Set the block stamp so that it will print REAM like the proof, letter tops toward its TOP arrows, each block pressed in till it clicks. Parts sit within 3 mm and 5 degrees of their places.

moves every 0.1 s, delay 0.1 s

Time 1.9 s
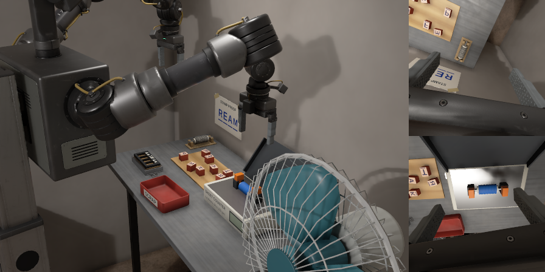C524 R540648577500600500562500422110e530562518 L470625681500600500438500578110e408546670

hold
B500500494
B500500479
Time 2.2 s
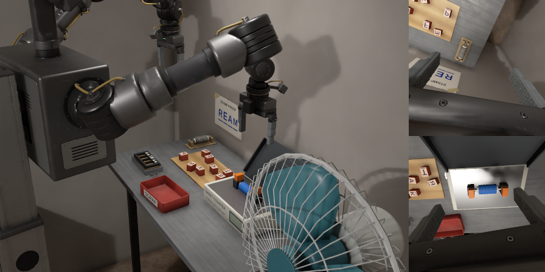C524 R540648576500600500562500421110e529562518 L471625681500600500438500579110e409546670

R500500499 B500500461
R501500497 L502499497 B500500446
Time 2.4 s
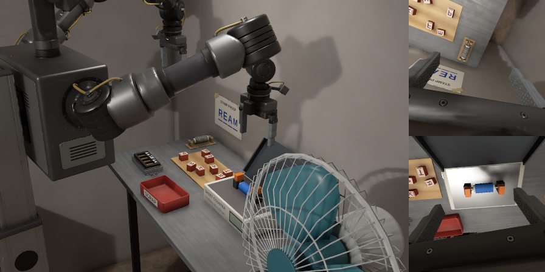C524 R540648572500600500559500419110e529562515 L475625678500600500441500581110e411546669

L503499496 B500500443
R501500497 B500500447
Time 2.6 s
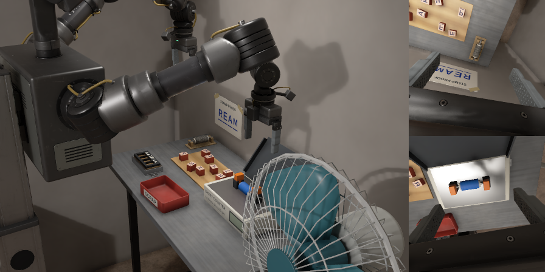C524 R543648555500600500550500414110e525562499 L489625668500600500450500586110e426546666

B500500461
R498499503 B500500480
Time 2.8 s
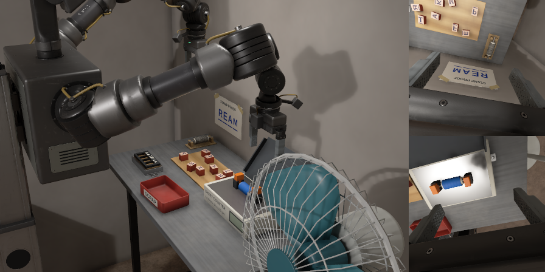C524 R544648544500600500545500411110e521562490 L497625661500600500455500589110e434546663

L497500504
R499499504
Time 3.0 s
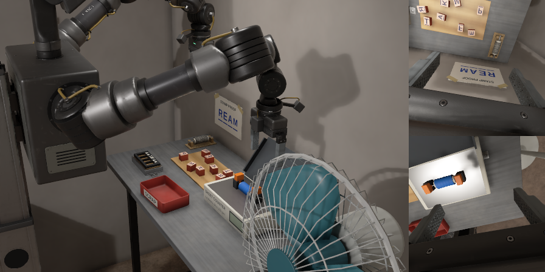C524 R543648543500600500544500410110e521562488 L498625660500600500456500590110e435546662

hold
hold
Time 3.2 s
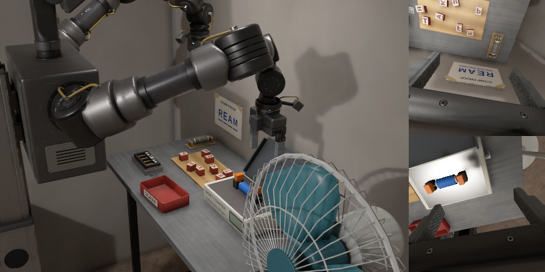C524 R543648545500600500544500410110e521562489 L497625661500600500456500590110e434546663

hold
hold
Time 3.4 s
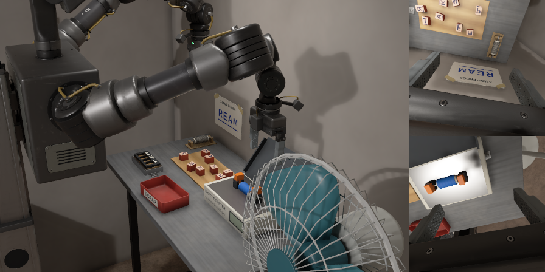C524 R543648544500600500544500410110e521562489 L497625661500600500456500590110e434546663

hold
hold
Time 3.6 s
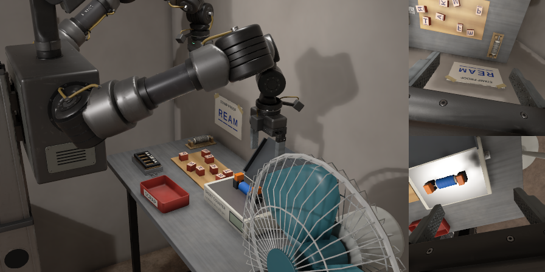C524 R543648544500600500544500410110e521562489 L497625661500600500456500590110e434546663

L503509491500505500460
L506519481500513500460
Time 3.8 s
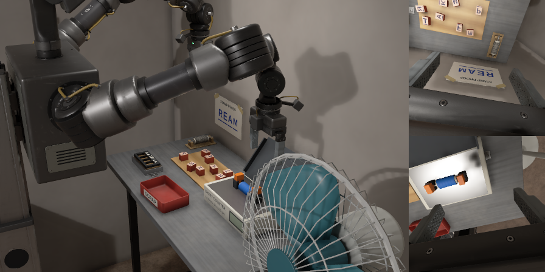C524 R543648545500600500544500410110e521562489 L498626660500600500458500591108e435547663

L508525476500525500460
L509527475500536500460
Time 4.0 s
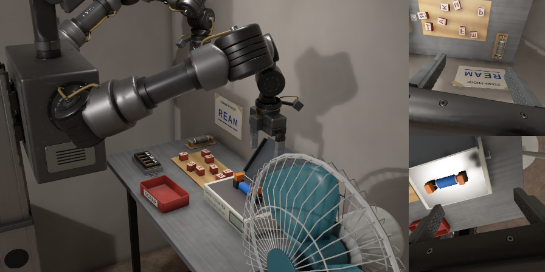C524 R543648544500600500544500410110e521562489 L499630656500600500468500595086e436548662

L508526475500541500467e515512493
L508526475500542500500
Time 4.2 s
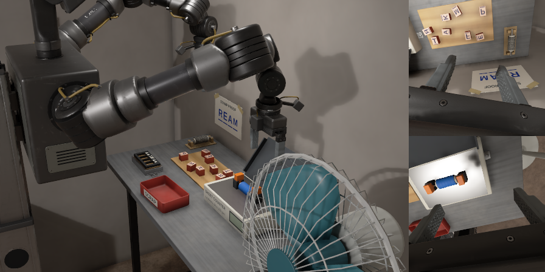C524 R543648544500600500544500410110e521562489 L501636651500600500495500600057e439550661

L508525476500543500500
L508526475500543500500
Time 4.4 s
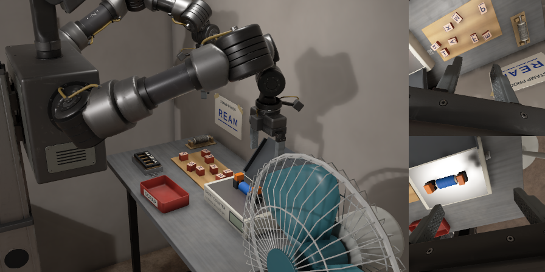C524 R543648544500600500544500410110e521562489 L503641646500600500526500597046e442552659

L508526475500542500500e516515491
L508526475499543500500e516515490
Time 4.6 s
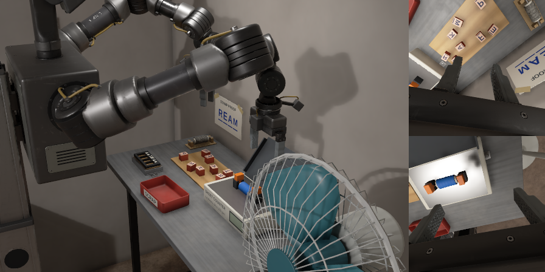C524 R543648544500600500544500410110e521562489 L504646640499600500554500584046e446554657

L509525476499543499500e516514488
L509526476500543499500e516516487
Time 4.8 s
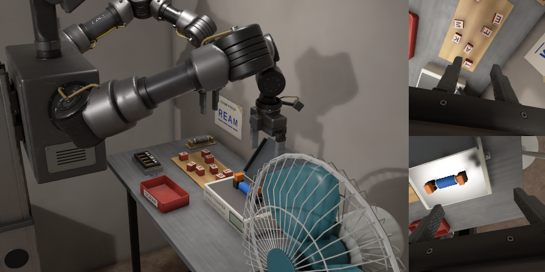C524 R543648544500600500544500410110e521562489 L506652635499600500577501564046e449558655

L508526475500543500500
L508525475500542500500e516516483
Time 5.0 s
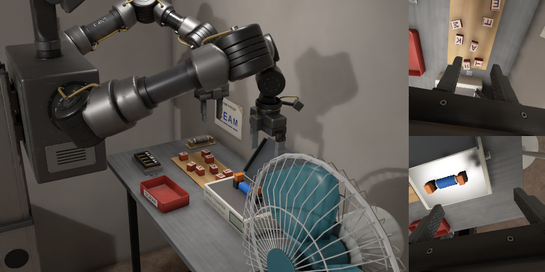C524 R543648544500600500544500410110e521562489 L508657630500600500593500537046e453561652

L508525475500543500500e515517484
L508526475500543499500e515520485
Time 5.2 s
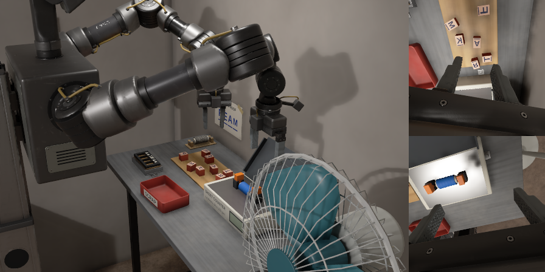C524 R543648544500600500544500410110e521562489 L510664624499600500600501500046e458566646

L508527476500543499500e515520482
L508528477500543500500e514522482
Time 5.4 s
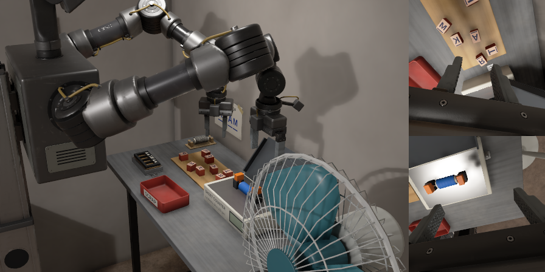C524 R543648544500600500544500410110e521562489 L511668620500600500597500476046e459568644

L508530477500542500500e514527483
L507533477500539500500e513530484
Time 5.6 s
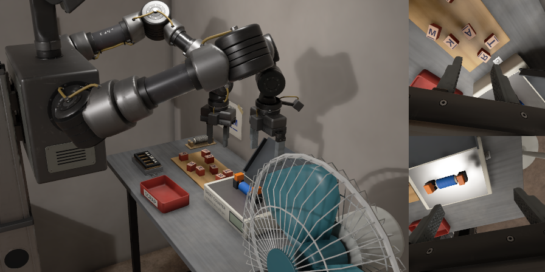C524 R543648544500600500544500410110e521562489 L514676614500600500581500441046e464576639

L505532483500527500500e511528486
L504527490500513499500e507524493
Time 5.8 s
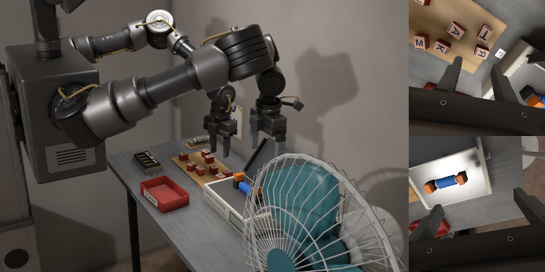C524 R543648544500600500544500410110e521562489 L514681610499600500569501427046e465579637

L502518495e504520499
L500510498
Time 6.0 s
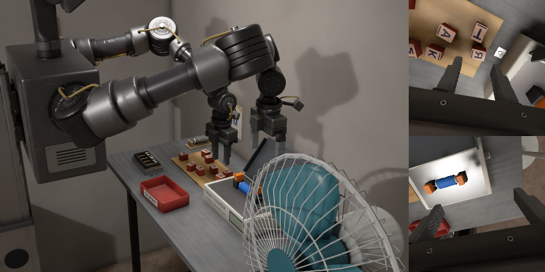C524 R543648544500600500544500410110e521562489 L515687608500600500564500423046e468586635

L500503500
L499501501500500500500
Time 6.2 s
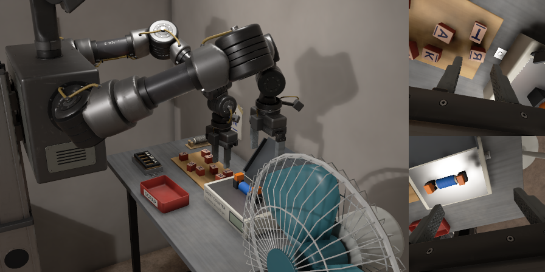C524 R543648545500600500544500410110e521562489 L515688608500600500564500423046e468587635

hold
L500500500
L500501500
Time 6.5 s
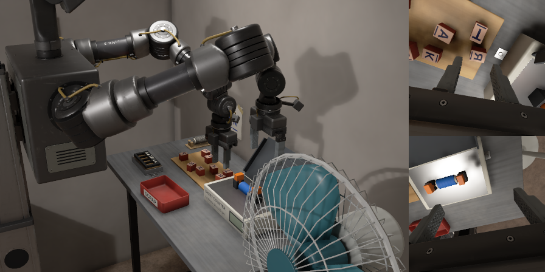C524 R543648544500600500544500410110e521562489 L515688608500600500564500423046e468587635

L500507499
L500514499
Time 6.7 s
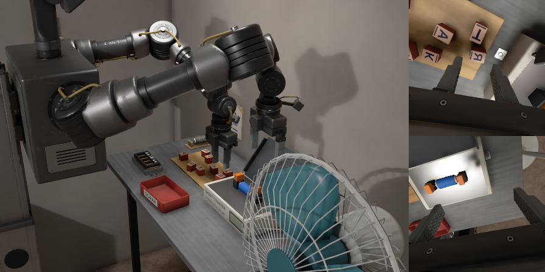C524 R543648544500600500544500410110e521562489 L515689608500600500564500423046e468588635

L501520499500501500500e502519500
L500523499e502524501
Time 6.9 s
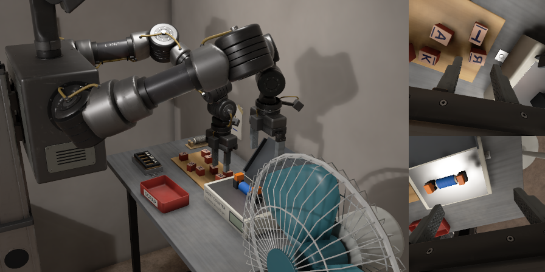C524 R543648544500600500544500410110e521562489 L515692608500600500564500423046e468590635

L500522499e502523500
L500518500e502515498
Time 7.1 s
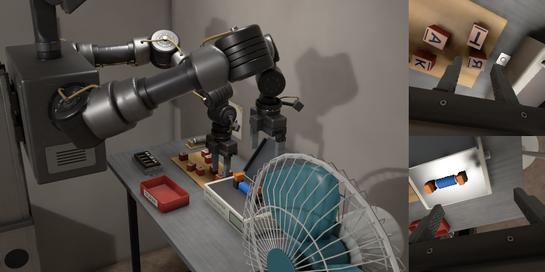C524 R543648544500600500544500410110e521562489 L515697608500600500563500422046e468595635

L500510500e501509499
L500503500e500503500
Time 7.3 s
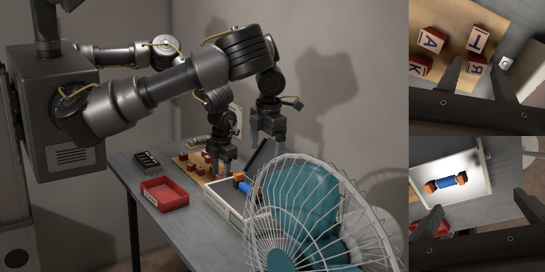C524 R543648544500600500544500410110e521562489 L515701608500600500563500422046e469599634

hold
L500500500500500500460
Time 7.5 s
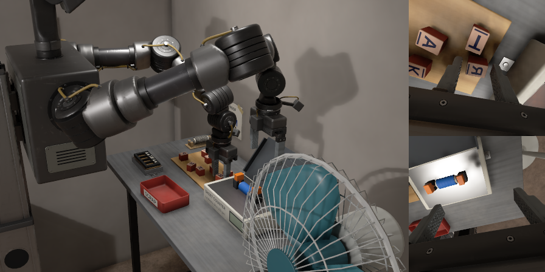C524 R543648544500600500544500410110e521562489 L515701608500600500563500422046e469599634

L499500500500500500460
L499500500500500500460
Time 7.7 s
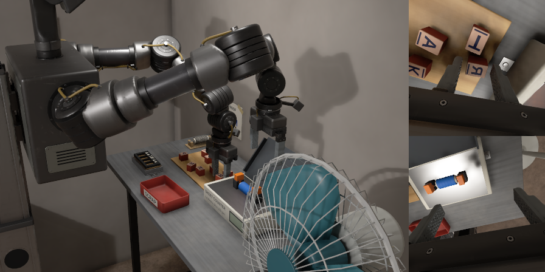C524 R543648544500600500544500410110e521562489 L516701608500600500563500422045e469599634

L500499500500500500461
hold
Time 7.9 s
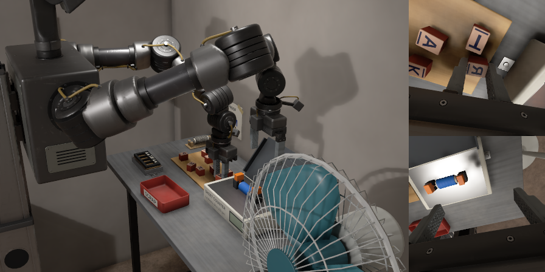C524 R543648544500600500544500410110e521562489 L515701608500600500563500422029e469599634

hold
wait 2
L500487500
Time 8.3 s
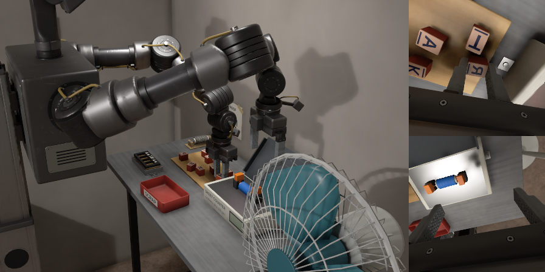C524 R543648544500600500544500410110e521562489 L515701608500600500563500422029e469599634

L498473500500499500500
L490460504500492500500
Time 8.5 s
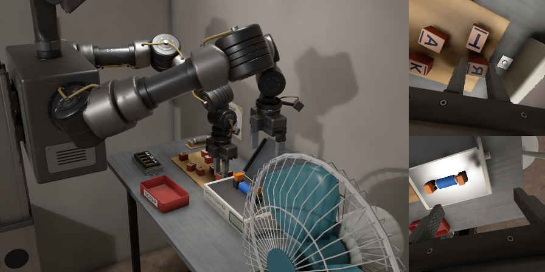C524 R543648544500600500544500410110e521562489 L516697608500600500563500422029e469598634

L478456508500484500500
L464464515500474501500
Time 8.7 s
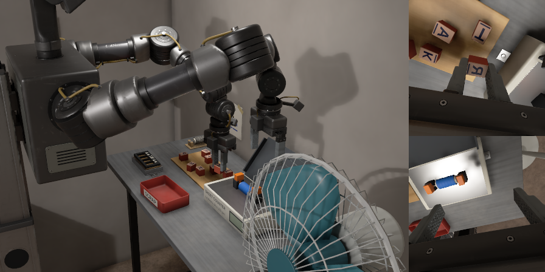C524 R543648544500600500544500410110e521562489 L513689609501600500569500427029e467592637

L451478519499467501500e478485547
L445490522499463501500e474493551
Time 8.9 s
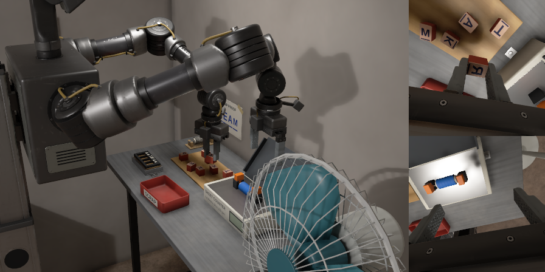C524 R543648544500600500544500410110e521562489 L502681613500600500585500448029e461585651

L443497522500463501500e474501547
L442500521500463501500e473504543
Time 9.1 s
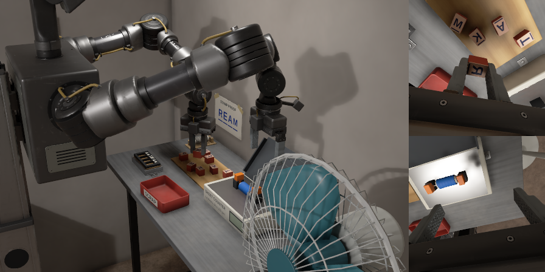C524 R543648545500600500544500410110e521562489 L490680617501600500596499472029e456585661

L441501522500462501500e471504541
L442501522500463501500e471504536
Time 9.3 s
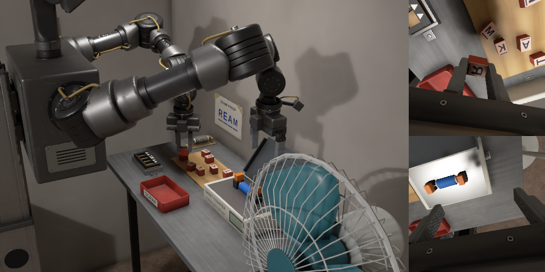C524 R543648544500600500544500410110e521562489 L478680622501600500600499499029e450586670

L443503522500464501500e470505535
L448506519500468501500e473507529
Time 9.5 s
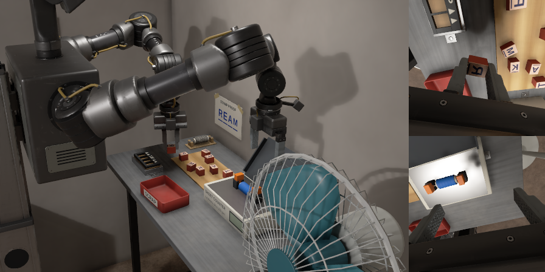C524 R543648544500600500544500410110e521562489 L467681626501600500597499524029e444587677

L455510516500474501500e477509524
L469513511500484501500e485511515
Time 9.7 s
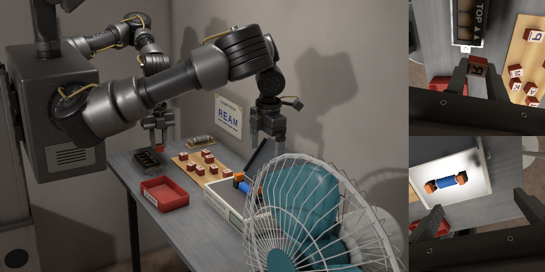C524 R543648545500600500544500410110e521562489 L457682630500600500590500543029e439589682

L481514507
L491513503500498501500
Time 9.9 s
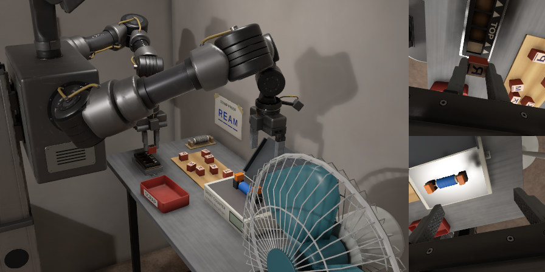C524 R543648545500600500544500410110e521562489 L453685631500600500588500548029e437590683

L496510501
L499507500
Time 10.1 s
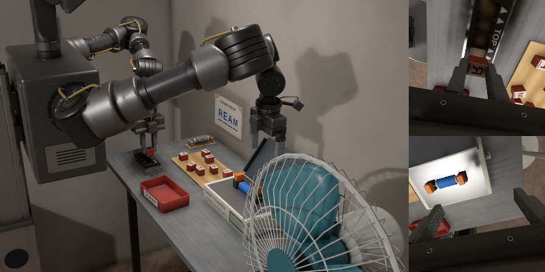C524 R543648544500600500544500410110e521562489 L452687632500600500587501549029e436592684

L500505500
hold
